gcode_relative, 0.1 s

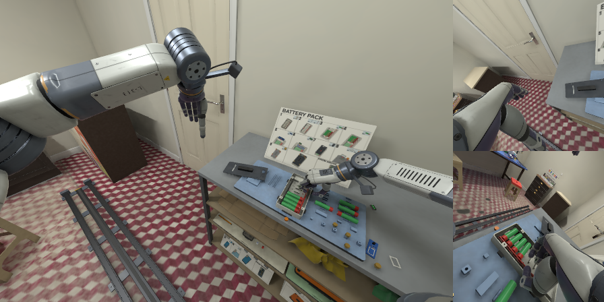R 451 -440 53, 5 8 -100, 54 84 10, 9, tips 17 30 107, 18 65 108, 6 43 74, -10 40 66, -21 39 60. L 589 -40 341, 0 0 -100, -100 0 0, 96, tips 15 12 123, 21 -106 124, 4 -106 125, -13 -107 122, -28 -104 102. Base. Camera 136 -20 559, 79 -18 -58, -23 -97 0

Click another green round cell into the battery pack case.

T1 G91 G1 X-2.5 Y-3.0 Z0.1 A-0.8 B0.2 C-7.5 S8.7
